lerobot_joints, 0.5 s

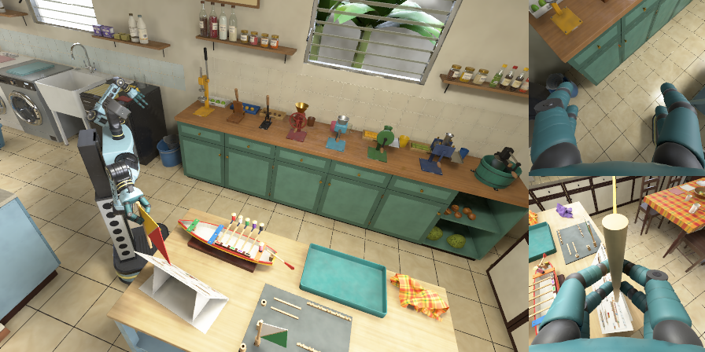R joints -40 78 121 85 -153 108 -88, 130 -785 523, 26 -78 -57, -95 -31 0, 0, tips 19 -7 130, 19 5 131, -19 10 130, -19 -12 130. L joints 99 132 -57 104 -75 93 -111, 233 615 394, 62 10 -78, 7 -99 -7, 112, tips 19 66 131, 19 -66 131, -19 -66 131, -19 66 131. Torso joints 701. Base. Camera 208 -1612 1358, 36 69 -62, 91 -40 8
{"right_j1.pos": -40.0, "right_j2.pos": 78.2, "right_j3.pos": 121.5, "right_j4.pos": 84.9, "right_j5.pos": -153.4, "right_j6.pos": 108.4, "right_j7.pos": -87.5, "right_grip.pos": 0, "right_thumb_x.pos": 18.7, "right_thumb_y.pos": -7.1, "right_thumb_z.pos": 130.2, "right_index_x.pos": 18.6, "right_index_y.pos": 5.2, "right_index_z.pos": 130.6, "right_middle_x.pos": -18.6, "right_middle_y.pos": 10.4, "right_middle_z.pos": 130.4, "right_ring_x.pos": -18.6, "right_ring_y.pos": -11.8, "right_ring_z.pos": 130.5, "left_j1.pos": 99.4, "left_j2.pos": 131.6, "left_j3.pos": -56.7, "left_j4.pos": 103.9, "left_j5.pos": -74.7, "left_j6.pos": 93.2, "left_j7.pos": -110.8, "left_grip.pos": 100, "left_thumb_x.pos": 18.6, "left_thumb_y.pos": 66.1, "left_thumb_z.pos": 131.0, "left_index_x.pos": 18.6, "left_index_y.pos": -66.1, "left_index_z.pos": 131.0, "left_middle_x.pos": -18.6, "left_middle_y.pos": -66.1, "left_middle_z.pos": 131.0, "left_ring_x.pos": -18.6, "left_ring_y.pos": 66.1, "left_ring_z.pos": 131.0, "t1.pos": 701.2, "forward.pos": 0.0, "left.pos": 0.0, "turn_left.pos": 0.0}

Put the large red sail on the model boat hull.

{"right_j1.pos": -40.0, "right_j2.pos": 78.2, "right_j3.pos": 121.5, "right_j4.pos": 84.7, "right_j5.pos": -153.4, "right_j6.pos": 108.2, "right_j7.pos": -87.7, "right_grip.pos": 0, "right_thumb_x.pos": 18.7, "right_thumb_y.pos": 5.1, "right_thumb_z.pos": 124.1, "right_index_x.pos": 18.6, "right_index_y.pos": -16.7, "right_index_z.pos": 117.7, "right_middle_x.pos": -18.6, "right_middle_y.pos": -10.5, "right_middle_z.pos": 119.8, "right_ring_x.pos": -18.6, "right_ring_y.pos": 9.2, "right_ring_z.pos": 120.0, "left_j1.pos": 99.4, "left_j2.pos": 131.7, "left_j3.pos": -56.6, "left_j4.pos": 104.2, "left_j5.pos": -74.6, "left_j6.pos": 93.2, "left_j7.pos": -110.7, "left_grip.pos": 100, "left_thumb_x.pos": 18.6, "left_thumb_y.pos": 66.1, "left_thumb_z.pos": 131.0, "left_index_x.pos": 18.6, "left_index_y.pos": -66.1, "left_index_z.pos": 131.0, "left_middle_x.pos": -18.6, "left_middle_y.pos": -66.1, "left_middle_z.pos": 131.0, "left_ring_x.pos": -18.6, "left_ring_y.pos": 66.2, "left_ring_z.pos": 131.0, "t1.pos": 701.2, "forward.pos": 18.5, "left.pos": 21.0, "turn_left.pos": -1.5}
